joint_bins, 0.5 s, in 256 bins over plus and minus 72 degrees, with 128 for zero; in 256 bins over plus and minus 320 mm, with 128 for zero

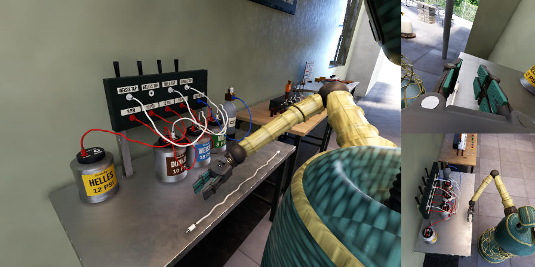R joints 123 58 34 129 17 -33 55, 528 -83 146, -9 96 -27, 99 10 3, 36. Torso joints 501. Base. Camera 81 315 638, 69 -61 -39, -66 -75 0

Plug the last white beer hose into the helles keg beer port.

106 120 136 125 132 136 114 126 128 128 128 128
